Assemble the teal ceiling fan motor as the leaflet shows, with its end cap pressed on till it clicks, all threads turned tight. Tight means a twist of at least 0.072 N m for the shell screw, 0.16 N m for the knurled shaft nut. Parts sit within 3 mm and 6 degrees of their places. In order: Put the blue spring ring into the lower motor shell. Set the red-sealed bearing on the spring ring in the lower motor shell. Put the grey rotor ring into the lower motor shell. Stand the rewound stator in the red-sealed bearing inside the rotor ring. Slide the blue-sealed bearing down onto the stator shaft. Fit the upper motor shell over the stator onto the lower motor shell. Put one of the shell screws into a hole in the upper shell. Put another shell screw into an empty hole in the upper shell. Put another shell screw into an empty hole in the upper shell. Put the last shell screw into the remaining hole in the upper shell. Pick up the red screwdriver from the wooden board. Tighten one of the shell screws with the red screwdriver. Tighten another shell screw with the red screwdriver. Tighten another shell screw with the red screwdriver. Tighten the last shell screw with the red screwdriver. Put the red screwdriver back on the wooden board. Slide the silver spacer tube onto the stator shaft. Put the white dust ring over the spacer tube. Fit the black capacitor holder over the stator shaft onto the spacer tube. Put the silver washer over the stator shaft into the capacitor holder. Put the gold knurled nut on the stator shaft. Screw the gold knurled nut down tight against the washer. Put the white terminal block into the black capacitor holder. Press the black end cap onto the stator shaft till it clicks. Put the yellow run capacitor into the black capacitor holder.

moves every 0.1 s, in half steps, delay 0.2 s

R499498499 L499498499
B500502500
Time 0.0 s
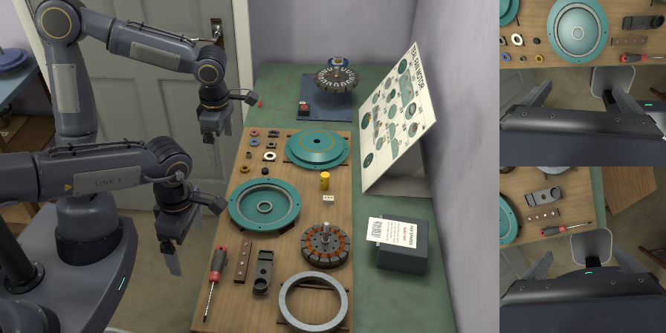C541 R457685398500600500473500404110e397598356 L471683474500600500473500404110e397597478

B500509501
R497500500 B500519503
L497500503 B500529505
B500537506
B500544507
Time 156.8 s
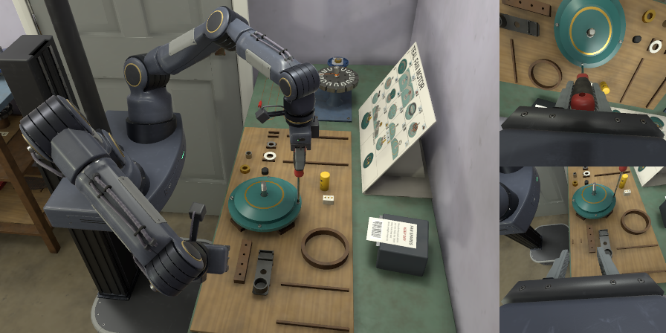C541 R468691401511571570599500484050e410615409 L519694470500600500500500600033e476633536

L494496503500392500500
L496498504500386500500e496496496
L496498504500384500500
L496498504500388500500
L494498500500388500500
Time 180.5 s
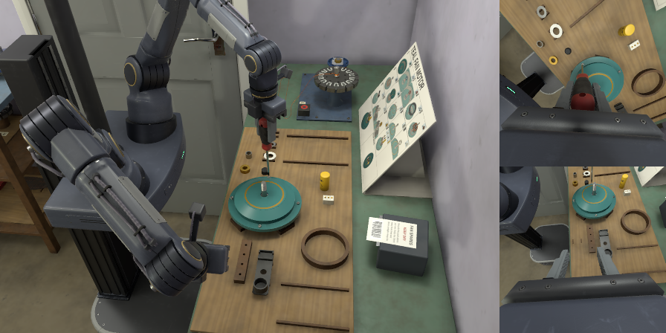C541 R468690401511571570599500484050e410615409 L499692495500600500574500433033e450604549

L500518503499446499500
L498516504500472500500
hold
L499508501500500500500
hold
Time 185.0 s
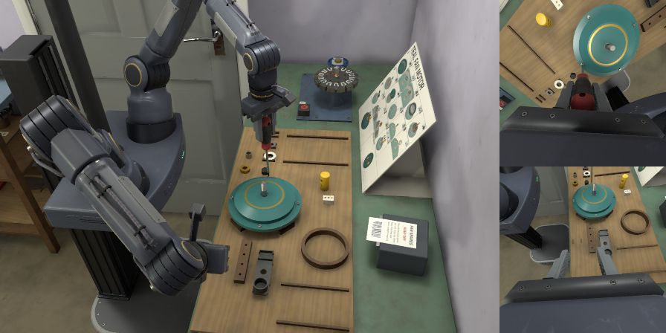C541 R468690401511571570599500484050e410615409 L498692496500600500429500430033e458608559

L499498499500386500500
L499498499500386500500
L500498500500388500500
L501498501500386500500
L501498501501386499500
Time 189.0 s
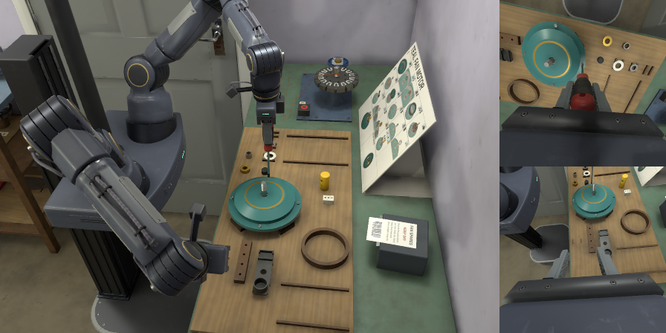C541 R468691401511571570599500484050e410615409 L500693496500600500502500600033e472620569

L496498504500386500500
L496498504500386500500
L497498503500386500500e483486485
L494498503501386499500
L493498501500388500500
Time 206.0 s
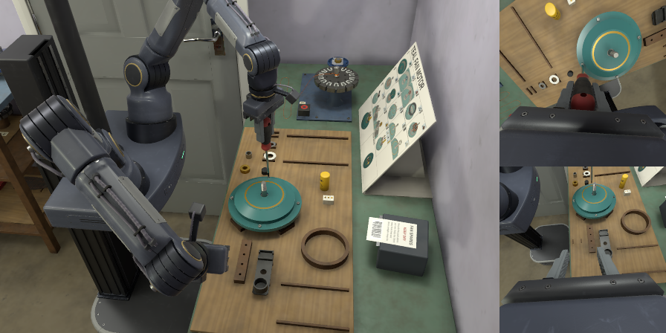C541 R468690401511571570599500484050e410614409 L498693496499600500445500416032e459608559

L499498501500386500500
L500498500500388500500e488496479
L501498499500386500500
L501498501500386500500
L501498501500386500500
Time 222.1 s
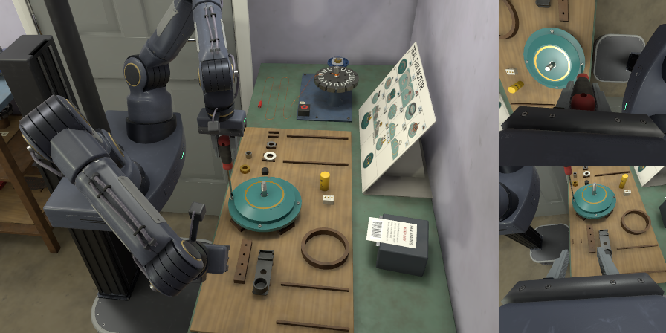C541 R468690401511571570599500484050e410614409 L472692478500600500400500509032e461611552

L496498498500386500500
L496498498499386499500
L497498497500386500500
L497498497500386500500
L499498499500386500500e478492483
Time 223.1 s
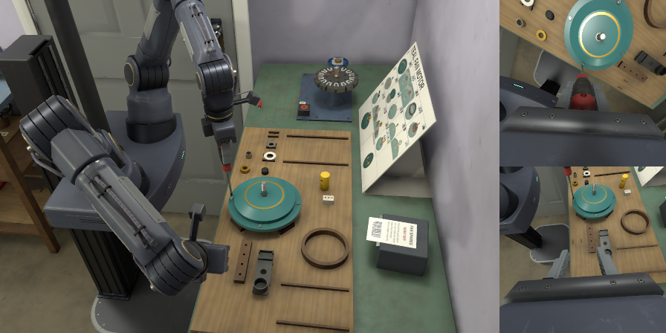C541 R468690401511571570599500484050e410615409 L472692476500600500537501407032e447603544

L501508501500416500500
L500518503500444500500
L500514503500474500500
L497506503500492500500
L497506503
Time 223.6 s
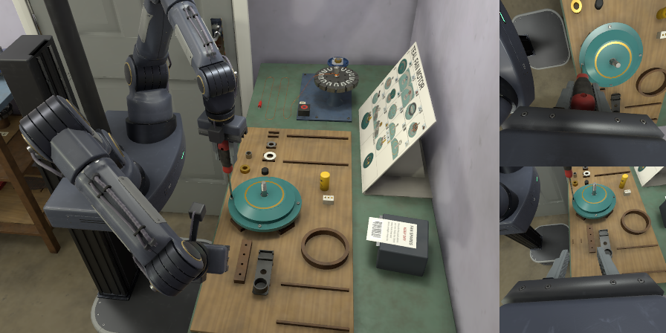C541 R468690401511571570599500484050e410615409 L473694476500600500593500465032e441602540

hold
L498506504500508500500
L496506504500548500500
L496506504500594500500e532508516
L494506506500618500500
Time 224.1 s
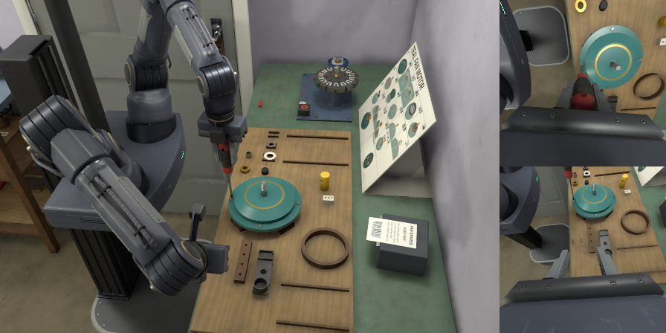C541 R468691401511571570599500484050e410615409 L473694476500600500594500467032e441602539

L496506507500622500500
L496506507500624500500
L498506507500624500500
L498506507500626500500
L498506507500624500500
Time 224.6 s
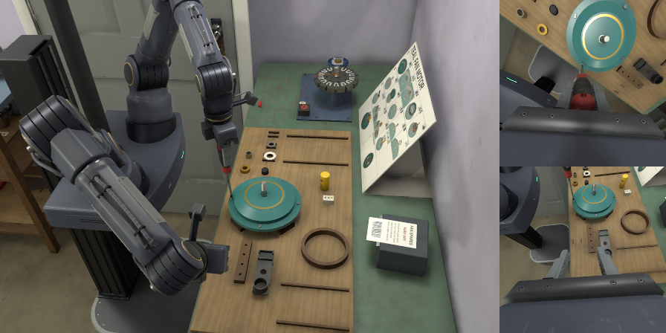C541 R468690401511571570599500484050e410614409 L472694476500600500528500404032e448604544

L500506508499624499500
L501506507499622499500e538522519
L501506507499624499500
L503506506499624499500
L504506504499622499500
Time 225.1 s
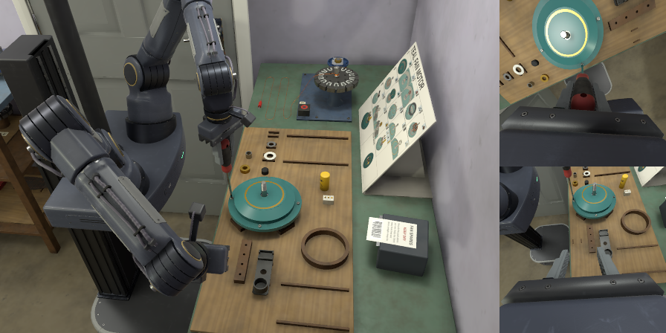C541 R468690401511571570599500484050e410615409 L471694477500600500428500430032e456607549

L504506504499622499500
L504506502499624499500
L504506502499624499500e539532512
L503506500500624500500
L503506500499624501500
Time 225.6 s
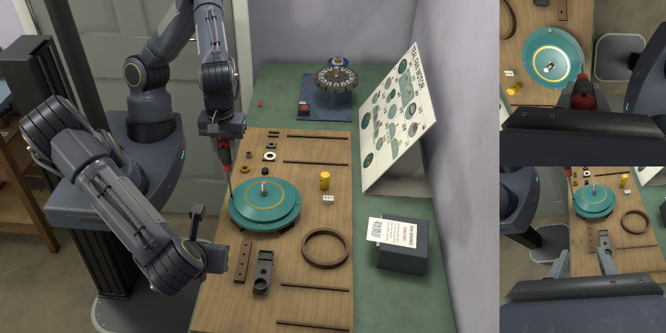C541 R468690401511571570599500484050e410615409 L472694478500600500405500531032e464613553

L503506500499622501500
L501506499499622501500
L501506499499624501500
L499504499499612501500e531538504
L499494501499562501500
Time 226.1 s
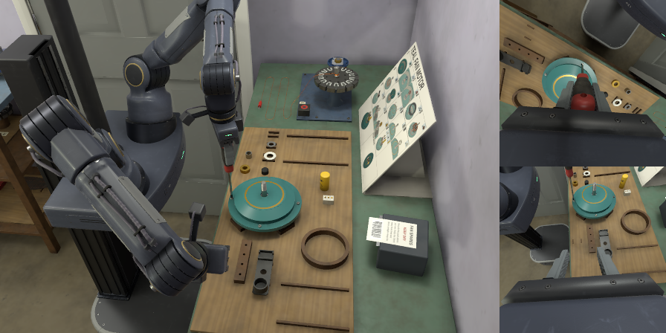C541 R468690401511571570599500484050e410614409 L474694477500600501484499599032e472621554

L500486503499502501500
L498484504499444501500
L497492506500408500500
L496496507500392500500
L496498507500388500500
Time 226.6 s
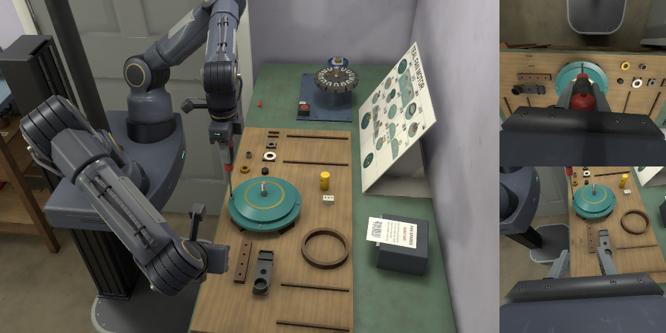C541 R468690401511571570599500484050e410615409 L474692477499600500514500599032e474623555

L496498504499386499500e476476495
L494498503501388499500
L494498503500388500500
L494498503500388500500
L494498503500386500500
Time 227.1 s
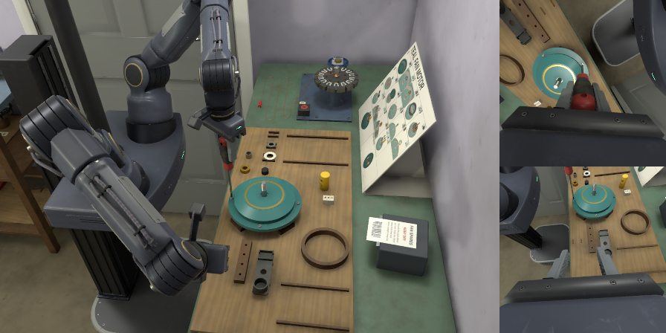C541 R468690401511571570599500484050e410615409 L473692478500600500424500565032e467615554

L493498501500386500500
L494498500500386500500
L494498500500388500500e476484487
L497498500500386500500
L496498498500386500500
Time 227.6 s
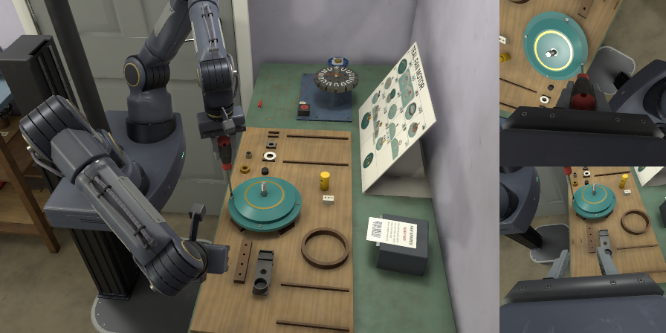C541 R468690401511571570599500484050e410615409 L472692478500600500405500469032e458609551

L497498497500388500500
L497498497500384500500
L499498499499386499500
L500498500499386499500
L501498499500386500500e478494483
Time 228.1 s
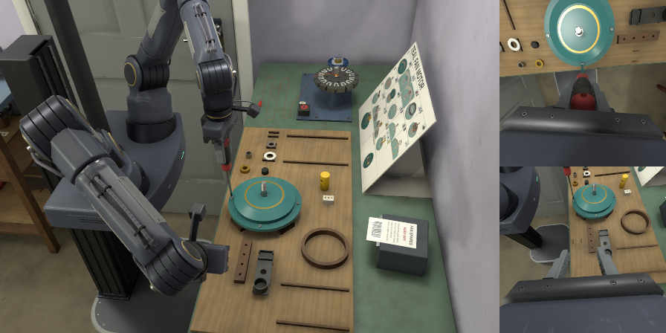C541 R468690401511571570599500484050e410614409 L472692477500600500478500403032e451605547

L501498499500386500500
L503498500500386500500
L501500501500394500500
L501510501500416500500
L500518503501446499500
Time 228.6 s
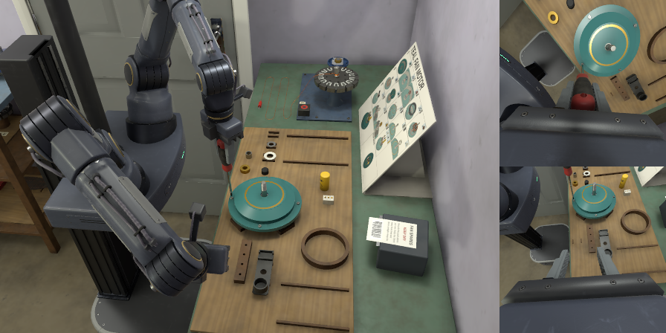C541 R468691401511571570599500484050e410615409 L472692476500600500571500430032e444603543

L500514503501472499500
hold
hold
L496506504500550500500
L494506506500598500500
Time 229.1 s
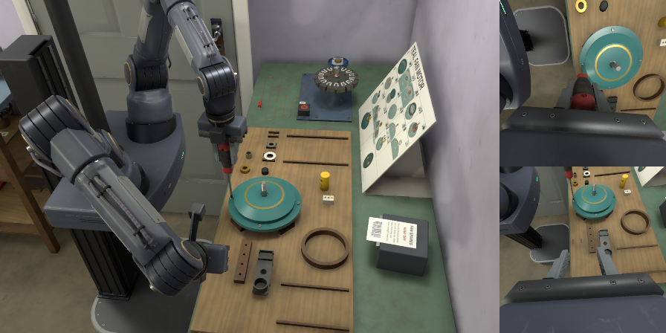C541 R468690401511571570599500484050e410615409 L473694476500600501595500469032e441602539

L494506506500622500500e538510522
L496506507500622500500
L496506507500626500500
L496506507500626500500
L498506507500624500500
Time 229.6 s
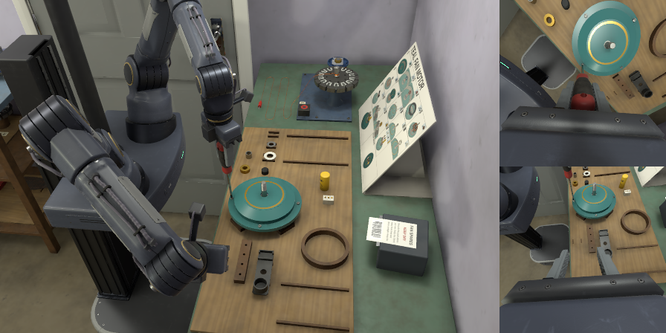C541 R468690401511571570599500484050e410614409 L472694476500600500549500413032e447604543

L500506508500624500500
L500506508500624500500
L501506507500624500500
L501506507500624500500e539524518
L503506506500626500500
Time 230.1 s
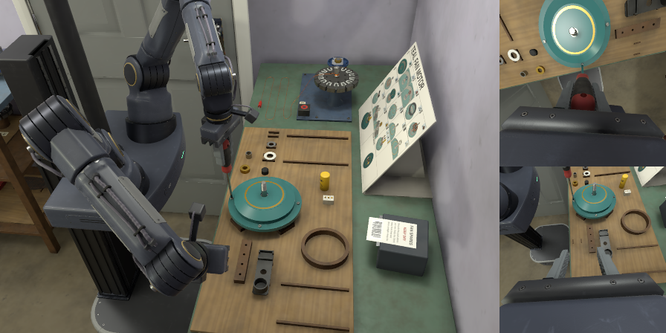C541 R468690401511571570599500484050e410615409 L471694477500600500445500417032e454607548

L503506506499622499500
L504506504499622499500
L504506504499624499500
L504506502500624500500e538534511
L504506502500622500500
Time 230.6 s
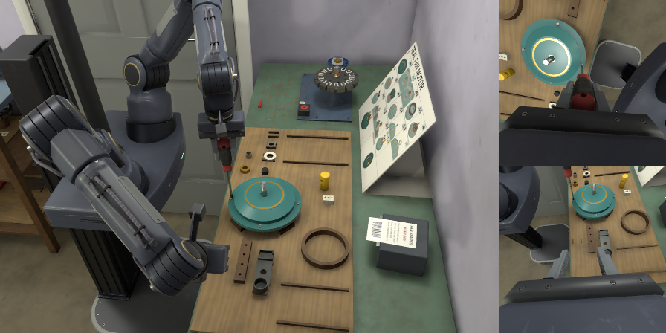C541 R468690401511571570599500484050e410615409 L472694478500600500400500510032e462612552

L503506500499622501500
L503506500499622501500
L501506499499626501500
L501506499499622501500e535540505
L499504499499612501500
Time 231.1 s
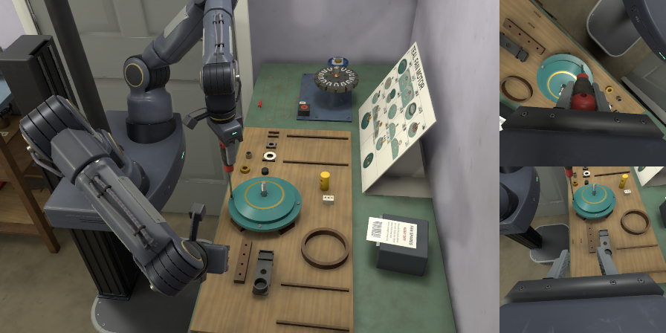C541 R468690401511571570599500484050e410615409 L473694478500600501463499593032e471619554

L499494501499560501500
L499486501499500501500
L498484504497444500500
L497490506499408499500
L496496507500392500500e477474497
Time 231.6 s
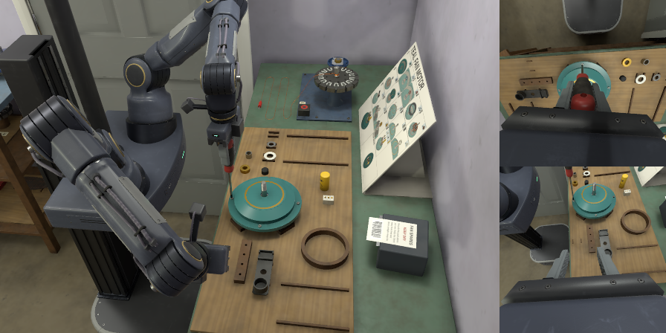C541 R468691401511571570599500484050e410615409 L474693477499600500527500596032e475624555

L496498507500386500500e479476495
L497500506500386500500
L496498504500388500500
L494498503500386500500
L494496503500386500500
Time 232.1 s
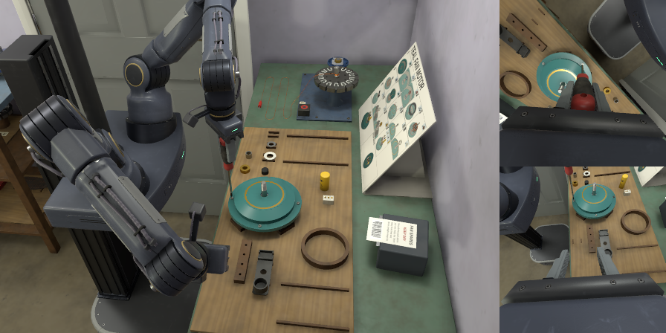C541 R468690401511571570599500484050e410614409 L473692478500600500439500579032e469617555

L493498501500386500500
L493498501500386500500
L493498501500388500500e475484488
L494498500500386500500
L496498498500388500500
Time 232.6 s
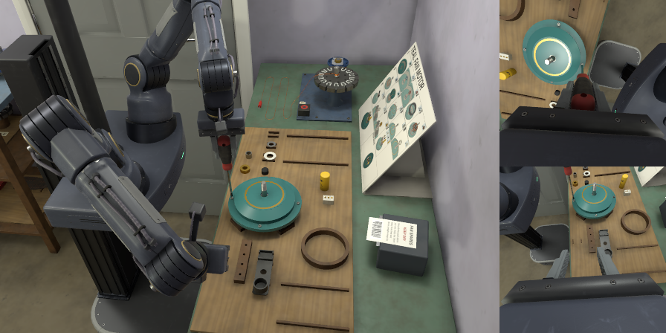C541 R468690401511571570599500484050e410614409 L472692478500600500401500489032e460610552

L497498497500388500500
L499498499500386500500
L499498499499388499500
L499498499499384499500
L499498499500386500500
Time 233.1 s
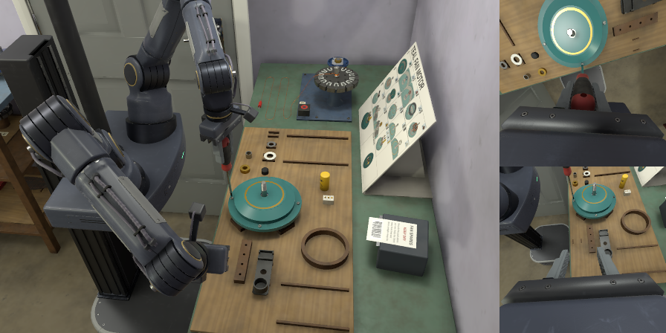C541 R468690401511571570599500484050e410615409 L472692477500600501457500410032e453606548

L501498499500388500500e481494483
L503498500500388500500
L503498500500386500500
L501500501499392499500
L501510501499418499500
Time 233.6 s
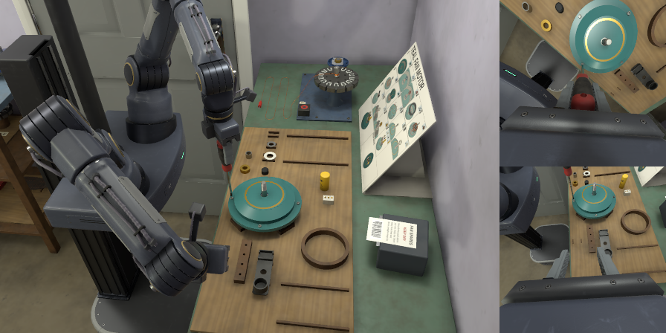C541 R468690401511571570599500484050e410615409 L472692476500600500556501417032e446603544

L500518503500448500500
L500516503500474500500
hold
L497506503500498500500
hold
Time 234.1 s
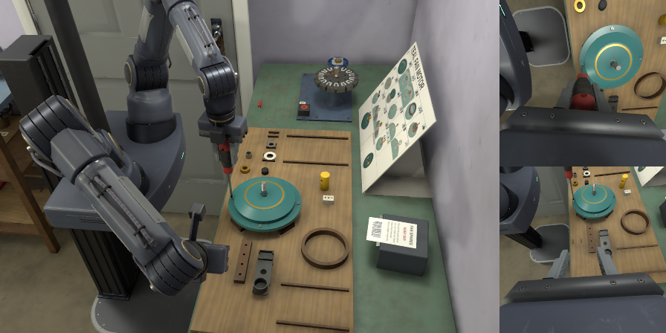C541 R468690401511571570599500484050e410615409 L473694476500600500595500468032e442602540

hold
L496506504500550500500
L494506503500598500500
L494506506500622500500
L496506507500622500500e539512521
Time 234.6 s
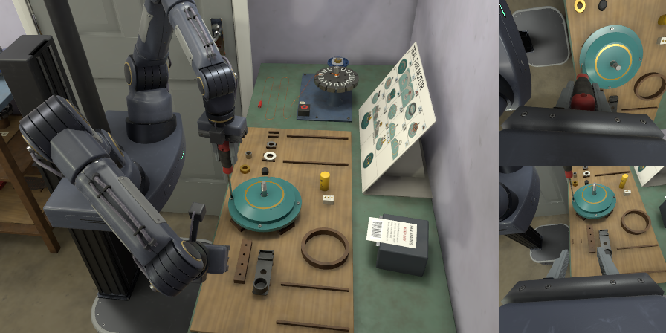C541 R468691401511571570599500484050e410615409 L472694476500600500591500459032e442602540

L496506507500624500500
L498506507500622500500
L498506507500622500500
L498506507500624500500
L500506508500622500500
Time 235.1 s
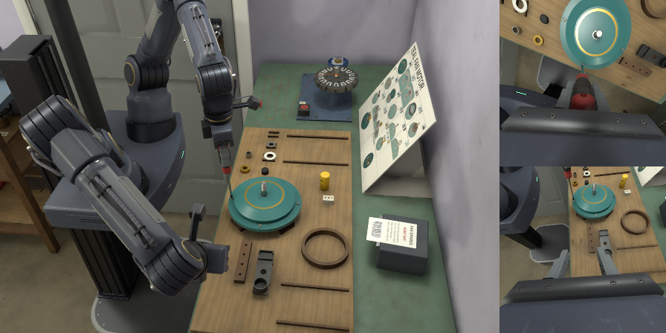C541 R468690401511571570599500484050e410614409 L471694476500600500507500400032e450605546

L501506507500622500500
L501506507499622499500e536524518
L503506506499622499500
L503506506499624499500
L504506504500626500500
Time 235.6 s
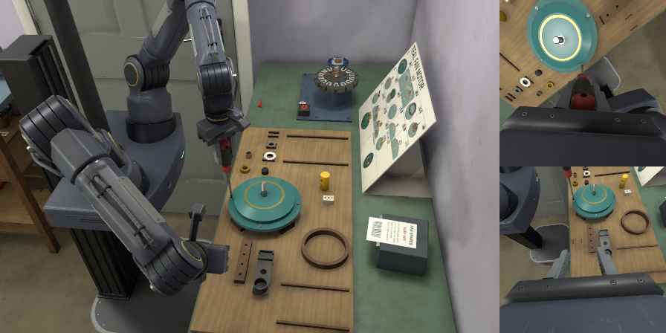C541 R468691401511571570599500484050e410615409 L472694478500600500415500448032e458609550

L506506503500624500500
L504506502500622500500
L504506502497622500500e538534511
L503506500497624500500
L503506500497624500500
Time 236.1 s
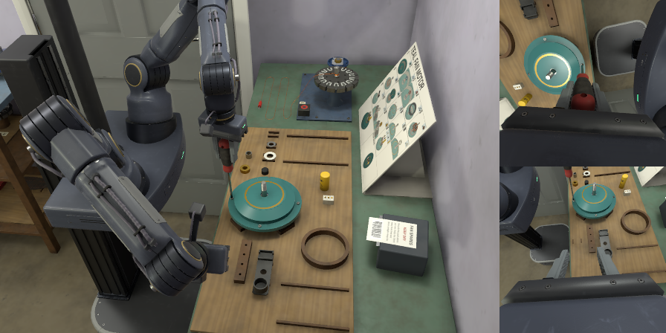C541 R468690401511571570599500484050e410615409 L473694478500600501414499550032e466615553

L501506499497624500500
L501506499499624501500e534540504
L500504497499612501500
L500496500
L497486503497500500500
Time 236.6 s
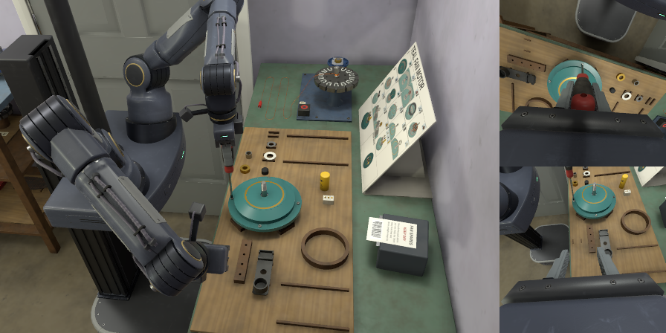C541 R468690401511571570599500484050e410615409 L474694477500600500504499600032e474623554

L497484506499442499500
L497490506500406500500e480476500
L497496506500392500500e479476498
L497498506500386500500
L494498506500388500500
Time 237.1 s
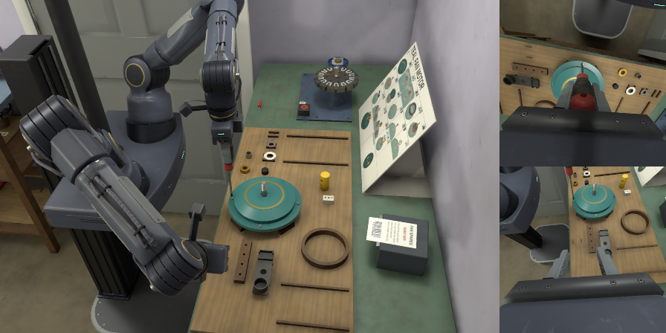C541 R468690401511571570599500484050e410614409 L474693477500600500496500600032e473622555

L493498504500388500500
L494498503500388500500
L494498503500388500500e475478491
L494498503500388500500
L494498500500386500500
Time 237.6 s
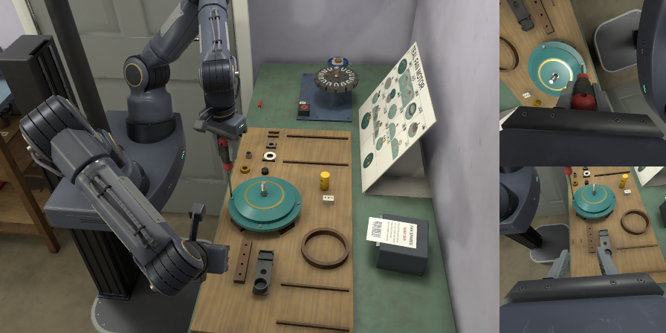C541 R468690401511571570599500484050e410615409 L473693478500600500412500547032e465614554

L494498500500386500500
L494498500500388500500
L496498501500388500500e476486487
L499498499500388500500
L499498499500388500500
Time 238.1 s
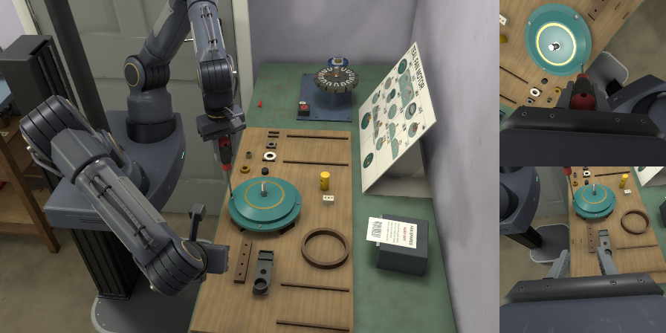C541 R468690401511571570599500484050e410615409 L472693478500600500414500449032e457608551

L497498497500386500500
L499498499501388499500
L501498499501388499500
L501498499499388499500
L501498499499386499500e478492485
